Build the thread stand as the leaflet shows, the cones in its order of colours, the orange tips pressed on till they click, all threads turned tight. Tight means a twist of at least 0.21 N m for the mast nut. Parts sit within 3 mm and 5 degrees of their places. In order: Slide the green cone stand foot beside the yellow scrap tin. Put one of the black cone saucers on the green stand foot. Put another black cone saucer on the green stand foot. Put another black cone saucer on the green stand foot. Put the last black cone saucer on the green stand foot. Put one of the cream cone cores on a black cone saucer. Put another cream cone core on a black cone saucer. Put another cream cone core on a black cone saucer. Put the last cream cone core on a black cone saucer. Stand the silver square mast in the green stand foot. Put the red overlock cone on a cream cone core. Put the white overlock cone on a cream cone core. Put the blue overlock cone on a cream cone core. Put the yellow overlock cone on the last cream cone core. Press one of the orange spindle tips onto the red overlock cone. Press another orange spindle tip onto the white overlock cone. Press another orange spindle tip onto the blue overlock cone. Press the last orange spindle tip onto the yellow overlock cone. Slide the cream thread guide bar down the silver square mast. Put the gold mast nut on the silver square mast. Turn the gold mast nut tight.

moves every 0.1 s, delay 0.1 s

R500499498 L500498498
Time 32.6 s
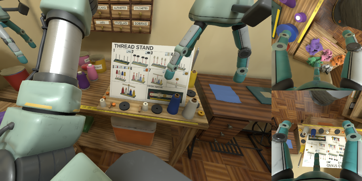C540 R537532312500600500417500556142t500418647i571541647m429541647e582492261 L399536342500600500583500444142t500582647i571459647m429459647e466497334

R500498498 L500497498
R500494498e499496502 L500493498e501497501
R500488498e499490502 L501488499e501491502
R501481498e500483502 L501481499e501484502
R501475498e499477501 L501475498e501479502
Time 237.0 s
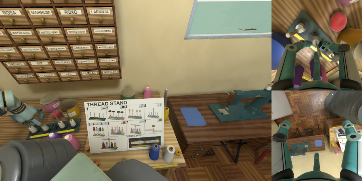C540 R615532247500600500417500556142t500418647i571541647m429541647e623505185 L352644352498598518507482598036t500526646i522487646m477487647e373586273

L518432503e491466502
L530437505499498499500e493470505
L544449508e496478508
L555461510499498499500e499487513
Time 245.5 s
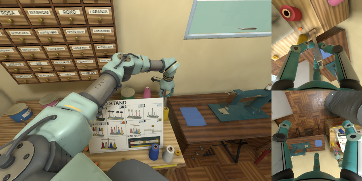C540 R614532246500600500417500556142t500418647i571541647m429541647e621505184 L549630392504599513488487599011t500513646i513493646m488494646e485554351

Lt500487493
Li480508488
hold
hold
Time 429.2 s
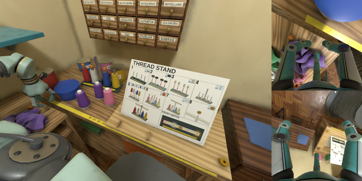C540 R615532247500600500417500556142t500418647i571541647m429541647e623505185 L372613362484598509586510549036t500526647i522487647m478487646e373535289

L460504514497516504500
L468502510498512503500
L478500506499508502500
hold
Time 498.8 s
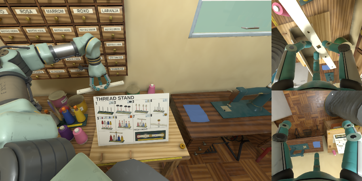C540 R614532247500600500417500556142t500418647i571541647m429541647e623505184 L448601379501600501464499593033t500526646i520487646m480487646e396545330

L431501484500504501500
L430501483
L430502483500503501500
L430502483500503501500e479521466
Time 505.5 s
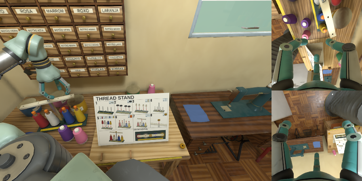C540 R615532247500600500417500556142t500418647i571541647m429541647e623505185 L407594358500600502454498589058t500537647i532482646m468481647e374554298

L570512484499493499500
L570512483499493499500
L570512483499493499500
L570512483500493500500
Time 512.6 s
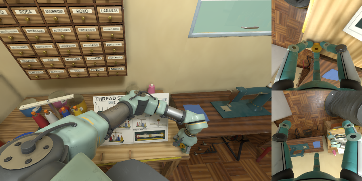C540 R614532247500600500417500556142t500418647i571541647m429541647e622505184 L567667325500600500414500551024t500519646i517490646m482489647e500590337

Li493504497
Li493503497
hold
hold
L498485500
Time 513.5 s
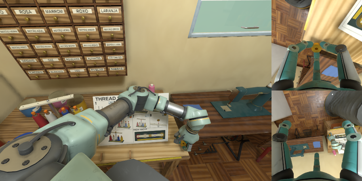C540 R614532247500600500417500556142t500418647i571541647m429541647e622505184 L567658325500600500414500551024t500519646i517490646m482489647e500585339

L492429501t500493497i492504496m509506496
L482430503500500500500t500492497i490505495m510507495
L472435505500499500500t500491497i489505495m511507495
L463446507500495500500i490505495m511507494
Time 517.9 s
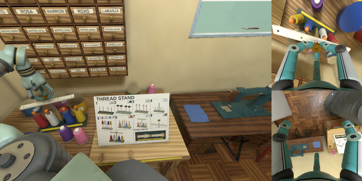C540 R615532247500600500417500556142t500418647i571541647m429541647e623505185 L374609366500600500465500406024t500519647i517490646m482490646e373555295

Lt500494497i494502498m508505497
hold
Li494503497
hold
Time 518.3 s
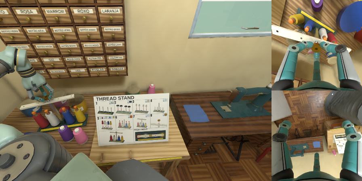C540 R615532247500600500417500556142t500418647i571541647m429541647e623505185 L374609366500600501465501406024t500519646i517489646m482489647e373555295

hold
hold
hold
L502498497
hold
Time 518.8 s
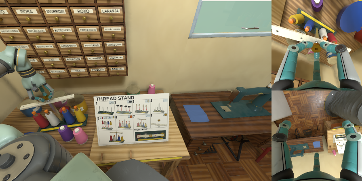C540 R615532247500600500417500556142t500418647i571541647m429541647e623505185 L374609366500600501465501406024t500519646i517489646m482489647e373555295

L502498497
hold
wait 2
L501498498499500499500
L501499498
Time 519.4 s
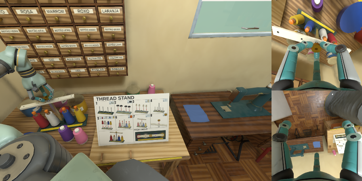C540 R615532247500600500417500556142t500418647i571541647m429541647e623505185 L374609366500600501465501406024t500519646i517489646m482489647e373555295

L501501498498500499500
L501504498499500500500
L501505498
L501505499
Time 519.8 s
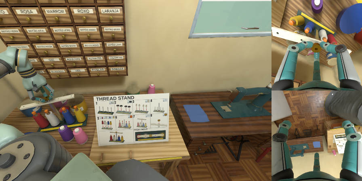C540 R615532247500600500417500556142t500418647i571541647m429541647e623505185 L374610365501600499465499406024t500519646i517489646m482489647e373555296

L500505498
L500504498
hold
L500498499t499494497i493505497m510506495
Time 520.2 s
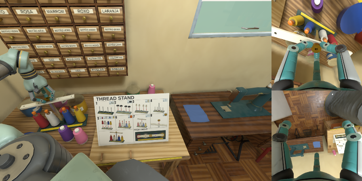C540 R615532247500600500417500556142t500418647i571541647m429541647e623505185 L374612365501600499465499406024t500519646i517489646m482489647e373555296

L500498499
L500498499
Li492504497
hold
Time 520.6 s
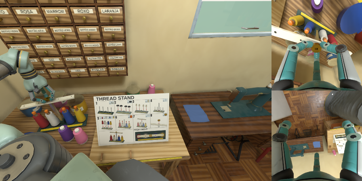C540 R615532247500600500417500556142t500418647i571541647m429541647e623505185 L374612365501600499465499406024t500519646i518490646m482489646e373555296

hold
L500498498500508500500t499492497i490504496m511507495
L500498499500518500500t499488495i486507493m514509493
L500498499501536500500t499488495i485507493m515509492
L501499499501551499500t499490496i487506494m513508493
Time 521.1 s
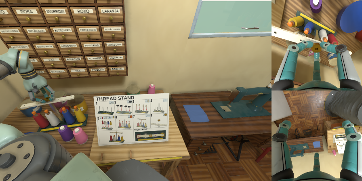C540 R615532247500600500417500556142t500418647i571541647m429541647e623505185 L374612365501600499458499409024t500519646i517490646m482489646e373555296

L501499499501563499500t499490496m514508493e500495500
L501498498500568499500
L500499499501569499500
L500499499501570499500t499488495i487509493m516508492
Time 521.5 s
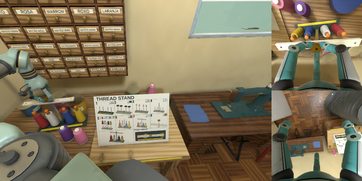C540 R615533247500600500417500556142t500418647i571541647m429541647e623505185 L374612365501600499413500451023t500519646i516489646m482490646e373553296

L500499499501570499500t499487494i485510491m518509490e501493502
L501498498501570500500t499486493i483511490m520510489
L501498498501570499500t499486493
L501498498501570499500t499486493e501493502
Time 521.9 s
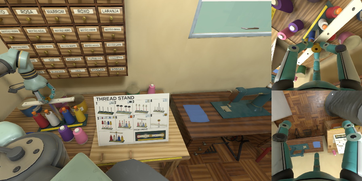C540 R615533247500600500417500556142t500418647i571541647m429541647e623505185 L374612366501600499404501527023t500518646i516490646m482490646e373550296

L500498498501570499500
L500498498501570499500
L500498498501570499500e501494502
L500498498501570499500
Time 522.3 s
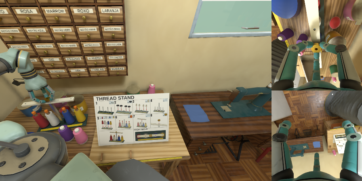C540 R615532247500600500417500556142t500418647i571541647m429541647e623505185 L374612365501600499451502587023t500518646i517490646m482489646e373547296

L501498498501570499500
L500498498501570499500e501495502
L501498498501571499500
L500498499501571499500t499487494i482509490
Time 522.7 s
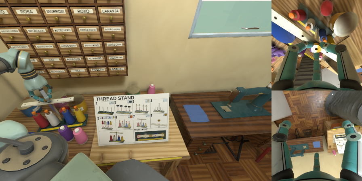C540 R615532247500600500417500556142t500418647i571541647m429541647e623505185 L374612365501600499527501596023t500518646i517490646m482489646e374545296

L500498499501570499500e501497501
L500498499501570499500
L501499498501570499500
L501499498501570499500
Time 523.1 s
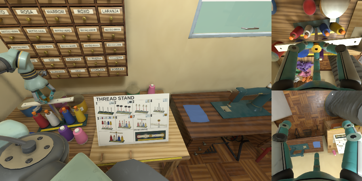C540 R615533247500600500417500556142t500418647i571541647m429541647e623505185 L374612366501600499587500549023t500518646i516490646m482489646e374544296

L501498498501570499500e502494503
L500498498501570499500
L500498498501571499500e501498501
L500498498501567499500
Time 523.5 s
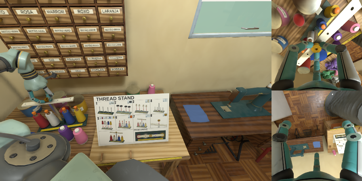C540 R615533247500600500417500556142t500418647i571541647m429541647e623505185 L375612366501600499596499472023t500518646i516490646m482489646e374541297

L500498498500549500500
L500498499500527500500
Lt499489495i485507493m517509491
Lt499491497i488506495m515508493
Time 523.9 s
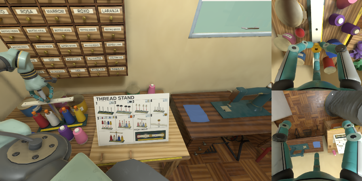C540 R615532247500600500417500556142t500418647i571541647m429541647e623505185 L374612365501600499564498423023t500518646i516490646m482489646e375540297

Lt499491497
Lt499491496i488506494
L500499498t500495498i494503497m508504497
Lt500500499i499500500m501500500
Lt500502500i501499500m499499500
Lt500503500i502499500m498499500
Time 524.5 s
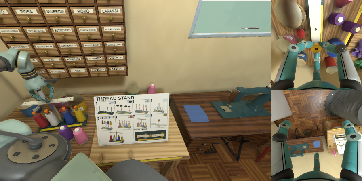C540 R615532247500600500417500556142t500418647i571541647m429541647e623505185 L374612366501600499562498421025t500520646i517489646m481489647e374540297

Lt500503500i503498500m497498500
Lt500507500i506496500m494497500
Lt500507500i506497500m495497500
hold
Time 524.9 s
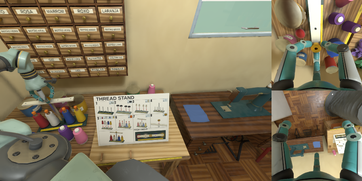C540 R615532247500600500417500556142t500418647i571541647m429541647e623505185 L374612365501600499562498421035t500525647i521487646m477487647e375540297

hold
hold
L501497498500496500500
L501496498500489500500
L500496498500475500500
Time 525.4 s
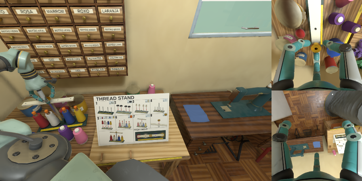C540 R615532247500600500417500556142t500418647i571541647m429541647e623505185 L374612365501600499562498422042t500529647i525486646m475485647e375540297

L500496499500457501500
L500497499500443501500e499506500
L500498499500435501500
L501499498499433501500
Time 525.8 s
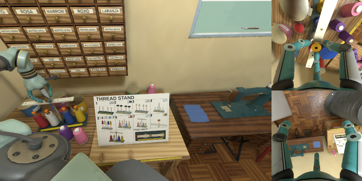C540 R615532247500600500417500556142t500418647i571541647m429541647e623505185 L374611366501600499588499452042t500529647i525486646m475485647e374540297

L500498498499432501500e499507500
L501498498499432501500
L500498499500432501500
L501499499500432501500
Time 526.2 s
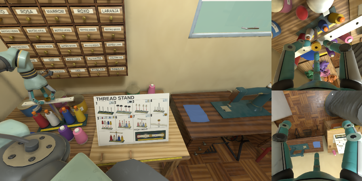C540 R615532247500600500417500556142t500418647i571541647m429541647e623505185 L374611365501600499597499526042t500529647i525486646m475485647e374543296

L500499498500431501500e499507500
L501498498500431501500
L500498498499431501500
L500498499499432501500e500507501
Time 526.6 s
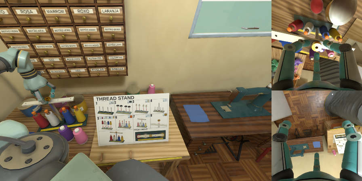C540 R615532247500600500417500556142t500418647i571541647m429541647e623505185 L374611365501600499552500586042t500529647i525486646m475485647e374544296

L500498499499432501500
L501498499500432501500
L500498498500431501500e499507500
L500498498500431501500
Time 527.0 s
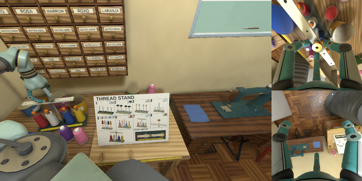C540 R615532247500600500417500556142t500418647i571541647m429541647e623505185 L374611366501600499478502597042t500529647i525486646m475485647e373546296

L500499498499431501500e499511499
L501499498499432500500
L501499499499432501500
L500499499499432501500
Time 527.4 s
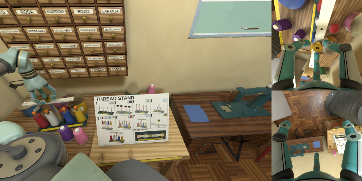C540 R615533247500600500417500556142t500418647i571541647m429541647e623505185 L374612365501600499416502554042t500529647i525486646m475485647e373550296

L500498499500431501500e500508502
L500498498500431501500
L500498498500431501500
L500498498499432501500e500509501
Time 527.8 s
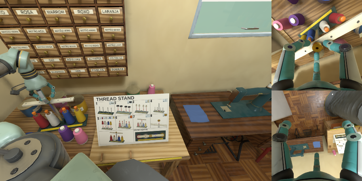C540 R615533247500600500417500556142t500418647i571541647m429541647e623505185 L374612366501600499402501480042t500529647i525486646m475485647e373552296

L500498498499432500500
L501499499499432500500
L501499499499431501500
Re500499501 L501500499500431501500e501511501
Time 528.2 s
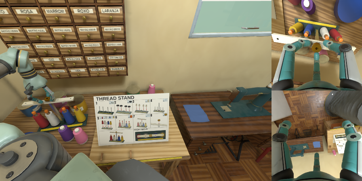C540 R615532247500600500417500556142t500418647i571541647m429541647e623505185 L374611365501600499443500418042t500529647i525486646m475485647e373554296

L500499498500431501500
L500499498500443501500
L500498498500464500500
L500498499500483500500
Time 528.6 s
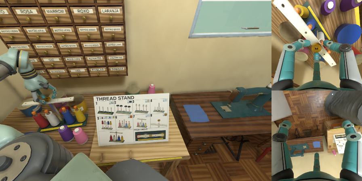C540 R615532247500600500417500556142t500418647i571541647m429541647e623505185 L374612365501600499515499401042t500529647i525486646m475485647e373557296

hold
hold
hold
Lt500496500i497502500m504502500
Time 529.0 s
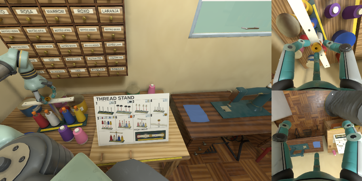C540 R615532247500600500417500556142t500418647i571541647m429541647e623505185 L374612366501600499529499404042t500529647i525486646m475485647e373557296

Lt500495500i496502500m504503500
Lt500495500i496502500m504503500
Lt500495500i496502500m505503500
Lt500495500i496502500m505503500
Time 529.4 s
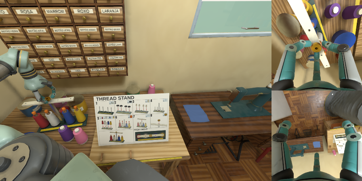C540 R615532247500600500417500556142t500418647i571541647m429541647e623505185 L374612366501600499529499404033t500524646i521487646m479488647e373557296

Lt500495500i496502500m505503500
Lt500495500i496502500m505503500
Lt500498499i497502499m504502498
Lt500492496i490506495m511506494
Lt500487493i483510490m518510489
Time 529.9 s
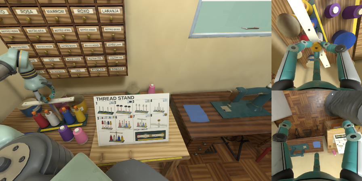C540 R615532247500600500417500556142t500418647i571541647m429541647e623505185 L374611366501600499529499404026t500520647i519489647m482490647e373557296

L500499498500501500500t500485492i481511489m519511488
L501498498500508500500t500486493i482511490m518511489
L501498498500518500500m517511490
L501498498501535500500t500491496i489508494m512508494
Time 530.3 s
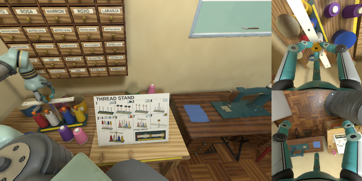C540 R615532247500600500417500556142t500418647i571541647m429541647e623505185 L374612365501600499525498403023t500519646i517489646m484490646e373557296

L500498499501550500500e500494500
L500498498501561499500
L500498498501566499500e500494502
L500498499501568499500
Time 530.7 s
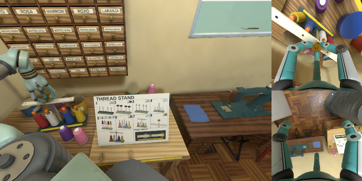C540 R615532247500600500417500556142t500418647i571541647m429541647e623505185 L374612366501600499471499404023t500519646i517489646m483491646e373555296

L500498499501568500500t500489495i487509493m514508492
L501498498501569500500t500487494i486511492m516509491e500494502
L501498498501569500500t500486494i484512491m518510490
L501498498501569499500t500486493
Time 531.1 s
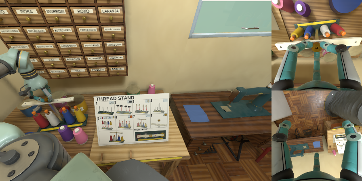C540 R615533247500600500417500556142t500418647i571541647m429541647e623505185 L374612366501600499413500451023t500519646i517489646m483491646e373553296

L500498498500568499500
L500498498500568499500
L500498498501568499500e501494503
L501498498501569499500
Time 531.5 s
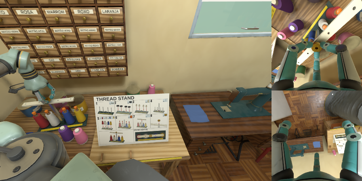C540 R615533247500600500417500556142t500418647i571541647m429541647e623505185 L374612365501600498403501526023t500519646i517489646m483490646e373550296

L500498498501569499500
L501498498501569499500e501494501
L500498499501568499500
L501498498501568499500
